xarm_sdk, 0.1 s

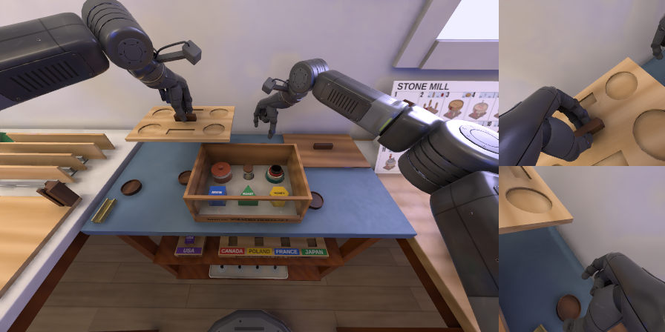R 699 -48 103, -10 14 -98, 85 52 -1, 46, tips 15 5 125, 15 88 125, 6 44 74, -10 41 66, -22 39 59. L 636 183 192, 2 0 -100, -100 1 -2, 9, tips 15 -34 124, 24 -58 125, 6 -58 125, -10 -42 56, -22 -42 51. Base. Head 0 32. Camera 204 1 430, 70 0 -72, 0 -100 0
right.set_servo_cartesian([698.8, -47.9, 103.2, -179.2, -10.0, 121.2])
right.set_gripper_position(405)
right.move_thumb(14.9, 5.2, 124.6)
right.move_index(14.9, 88.1, 125.2)
right.move_middle(6.4, 43.6, 74.2)
right.move_ring(-10.1, 40.5, 65.6)
right.move_little(-21.7, 39.5, 59.3)
left.set_servo_cartesian([635.7, 183.0, 192.2, -179.0, -0.2, -90.6])
left.set_gripper_position(82)
left.move_thumb(15.1, -33.6, 123.6)
left.move_index(23.9, -57.7, 125.1)
left.move_middle(6.5, -58.0, 125.0)
left.move_ring(-9.8, -42.3, 56.2)
left.move_little(-21.9, -41.5, 51.4)
base.move(0.0, 0.0, 0.0)
head.move(-0.1, 32.1)

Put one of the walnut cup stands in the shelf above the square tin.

right.set_servo_cartesian([710.9, -59.8, 63.8, -179.8, -13.8, 123.8])
right.set_gripper_position(403)
right.move_thumb(14.9, 5.6, 123.8)
right.move_index(15.0, 88.3, 125.2)
right.move_middle(6.4, 43.4, 73.9)
right.move_little(-21.8, 39.6, 58.8)
left.set_servo_cartesian([602.2, 136.2, 191.7, -179.1, -0.3, -90.7])
left.set_gripper_position(0)
left.move_thumb(16.3, -47.5, 119.0)
left.move_index(22.4, -51.0, 122.2)
left.move_middle(5.9, -51.1, 122.0)
left.move_ring(-9.9, -42.6, 55.7)
left.move_little(-21.5, -41.6, 51.4)
head.move(-0.2, 32.0)
